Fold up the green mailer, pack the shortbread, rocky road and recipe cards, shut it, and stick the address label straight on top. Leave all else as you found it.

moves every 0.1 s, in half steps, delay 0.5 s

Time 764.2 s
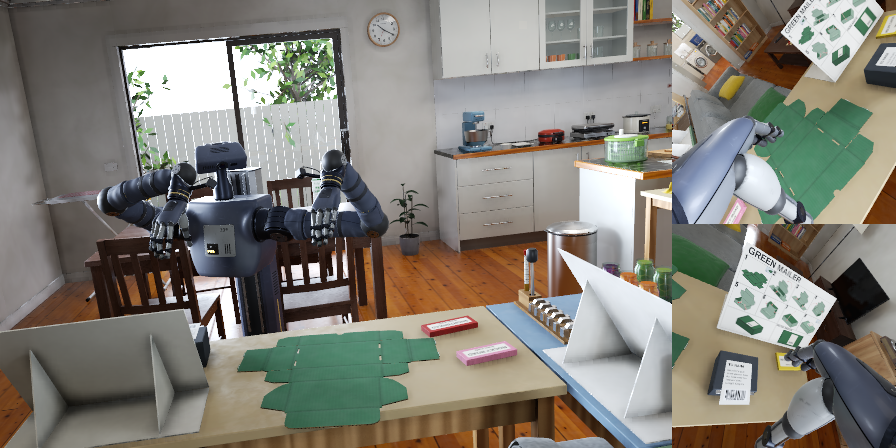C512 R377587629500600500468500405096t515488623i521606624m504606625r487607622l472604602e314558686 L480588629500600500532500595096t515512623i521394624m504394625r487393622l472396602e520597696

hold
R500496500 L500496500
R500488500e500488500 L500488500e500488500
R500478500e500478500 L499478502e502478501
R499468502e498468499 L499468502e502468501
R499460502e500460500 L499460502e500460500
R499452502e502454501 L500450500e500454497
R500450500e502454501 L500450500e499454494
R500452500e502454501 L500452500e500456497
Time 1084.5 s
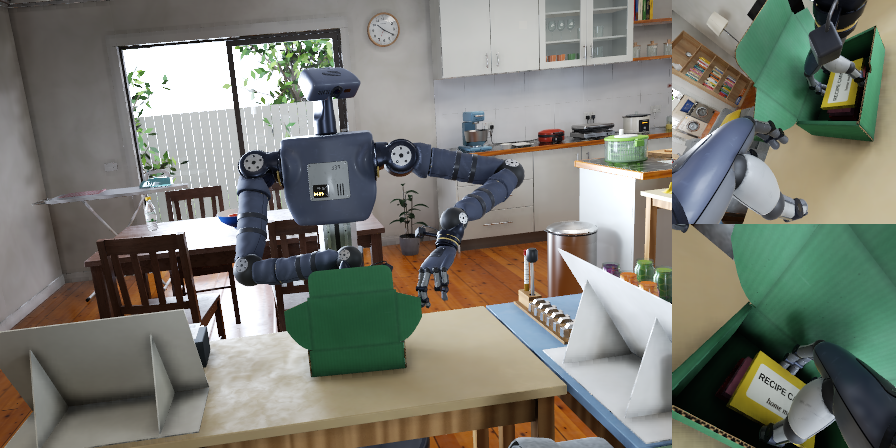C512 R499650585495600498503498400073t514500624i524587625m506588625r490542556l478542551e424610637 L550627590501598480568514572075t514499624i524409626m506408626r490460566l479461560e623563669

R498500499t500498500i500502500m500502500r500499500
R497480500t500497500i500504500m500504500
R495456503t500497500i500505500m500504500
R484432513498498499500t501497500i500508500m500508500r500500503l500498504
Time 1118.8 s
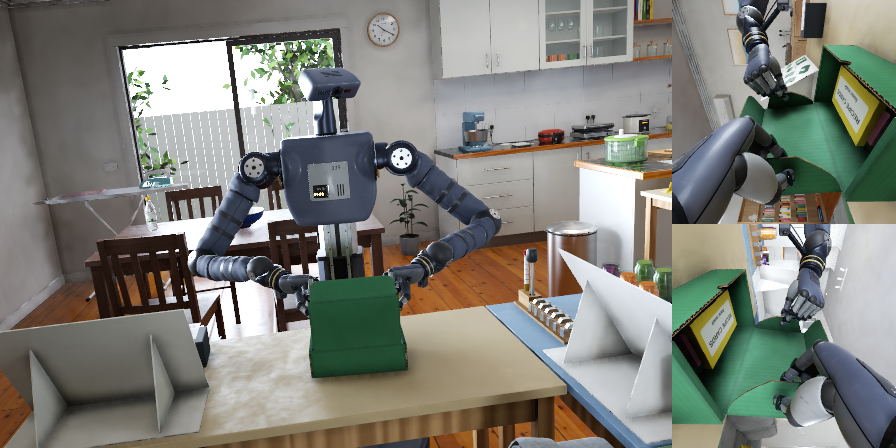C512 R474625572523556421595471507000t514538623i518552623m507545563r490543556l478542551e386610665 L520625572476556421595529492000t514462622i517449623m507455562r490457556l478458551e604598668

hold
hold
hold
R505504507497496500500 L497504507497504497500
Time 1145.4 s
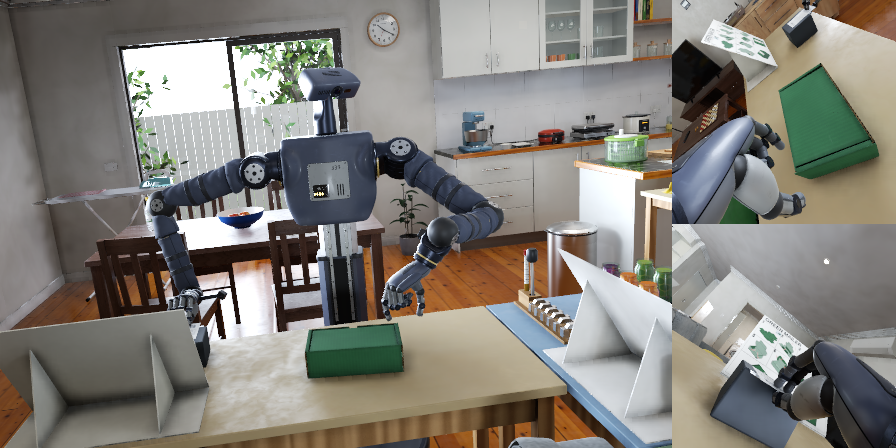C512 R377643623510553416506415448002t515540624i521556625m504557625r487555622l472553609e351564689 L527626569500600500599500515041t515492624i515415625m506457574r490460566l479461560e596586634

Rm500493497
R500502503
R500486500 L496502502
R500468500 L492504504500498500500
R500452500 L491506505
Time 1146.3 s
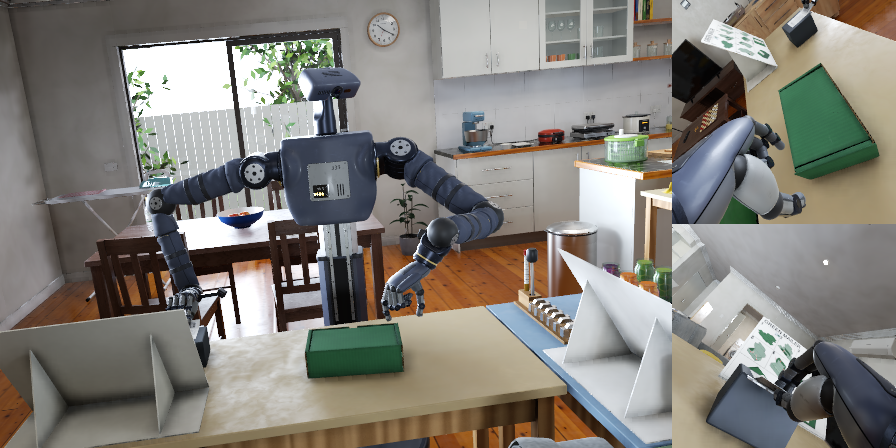C512 R377639623510553416506415448000t515543623i520554625m504555625r488553621l472553609e350561689 L526627569500600500599500515041t515492624i515415625m506457574r490460566l479461560e596587634

R507436488 L492506504499498502500
R544458477503502500500 L492504504
R583484467506502502500 L492504504500498500500
R600496462506502502500 L492506504501496498500
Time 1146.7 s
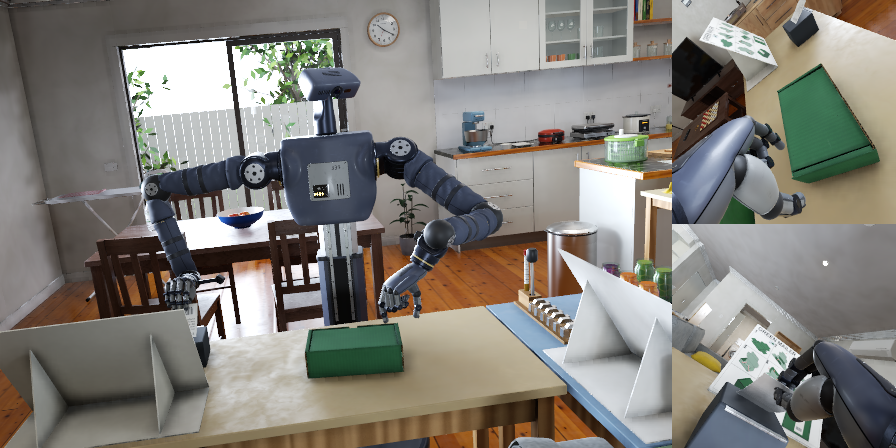C512 R377626622510553416506415447000t515544622i520554625m504554625r488552620l472553609e349548689 L525628571500600500599500517041t515492624i515415625m506457574r490460566l479461560e596587634

R601498460507504501500 L493508502
R601496460509504502500 L492506504500498500500
R601496460507502503500 L493506505
R601496460506502502500 L493506505499498502500
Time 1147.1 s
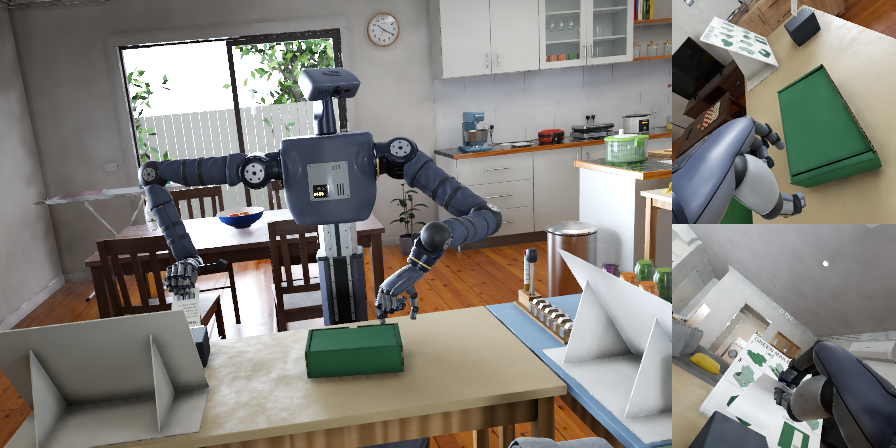C512 R384617618509555417506416446000t515544622i520554625m504554625r488552620l472553609e349540689 L523629571500600500598500518041t515492624i515415625m506457574r490460566l479461560e595588635

R601496460507502501500 L492506504
R600498462509502502500e532604469 L493504502500498500500
R600498462507502503500e545608459 L493504502
R601496460506502502500e559610452 L492506504500498500500
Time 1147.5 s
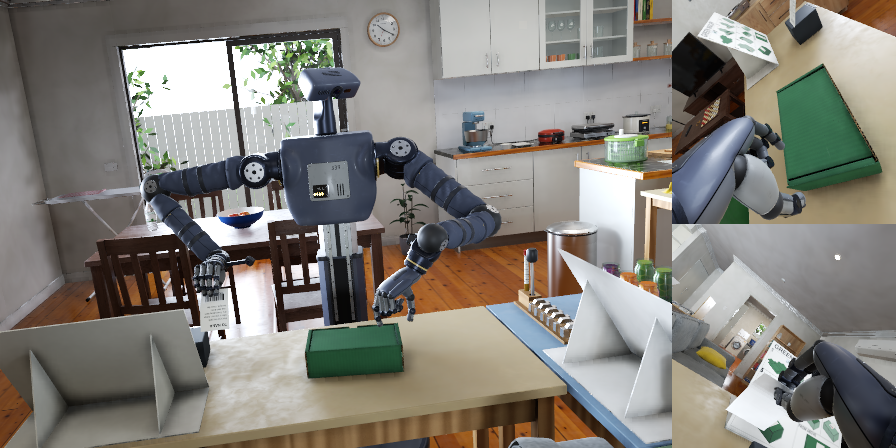C512 R406616609505560420506420441000t515544622i520554625m504554625r488552620l472553609e349551688 L521631572500600500598500520041t515492624i515415625m506457574r490460566l479461560e595589635

R601496460506502502500t501513495l500499500e571606447 L493506505500496500500
R600498462507504503500e582600443 L493506505
R600498462509504502500e593588439 L492506504500498500500
R602498466507502501500e599576441
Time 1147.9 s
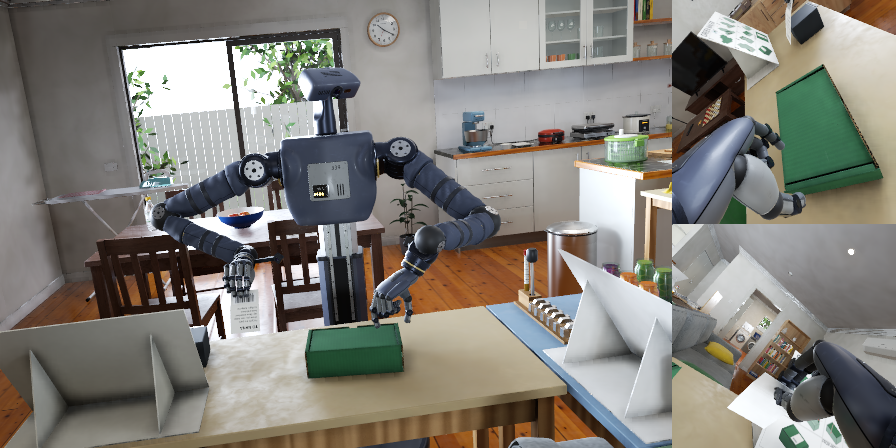C512 R431616600502565424506424436000t515544622i520554625m504554625r488552620l472553609e357580681 L519632573500600500598500521041t515492624i515415625m506457574r490460566l479461560e594590635

R604500473504500501500e602564446
R605504481502500501500e606554454
R605506487e607544463
R606506490500500500500e606536470
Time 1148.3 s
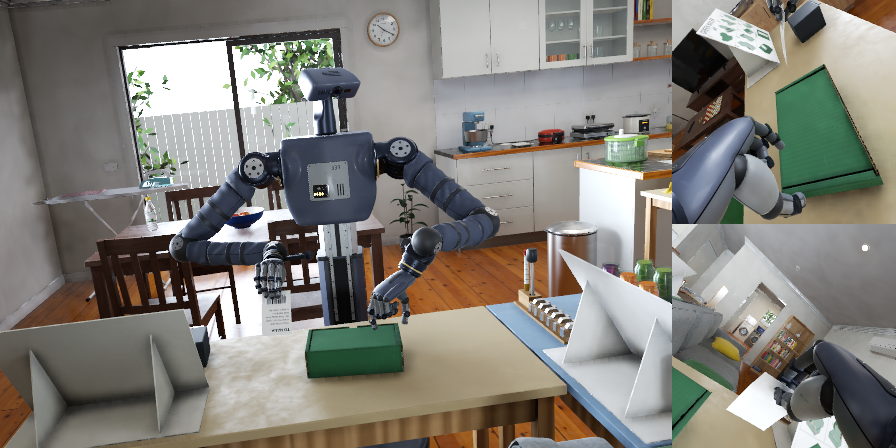C512 R451616592500568427505427432000t515544623i520554625m504554625r488552620l472552609e369597672 L518633574500600500597500523041t515492624i515415625m506457574r490460566l479461560e594591636

R597506494e600526475
R561502498
R518500499
hold
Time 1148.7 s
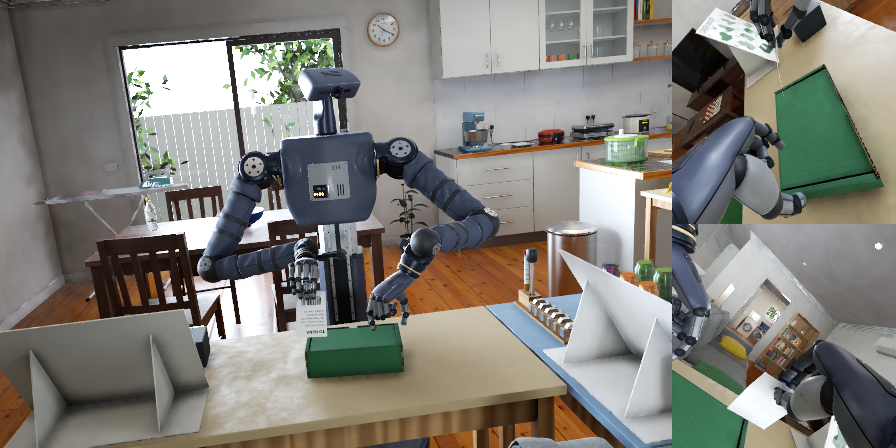C512 R474616586498571429505429430000t515544623i520554625m504554625r488552620l472552609e392612660 L518634574500600500597500524041t515492624i515415625m506457574r490460566l479461560e594591636

hold
R500500500
hold
L503500500
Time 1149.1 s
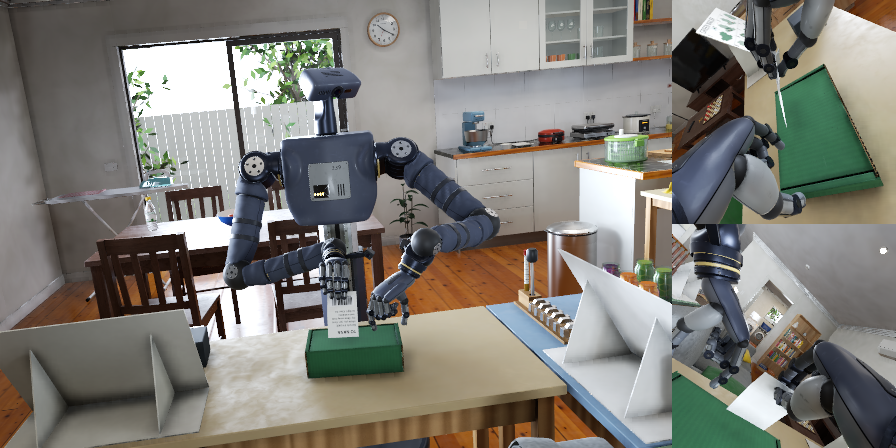C512 R491617585498571429505429429000t515544623i520554625m504554625r488552620l472552609e412618654 L518634574500600500597500524041t515492624i515415625m506457574r490460566l479461560e594591636

hold
L500500500
hold
Rt500512495i500488495
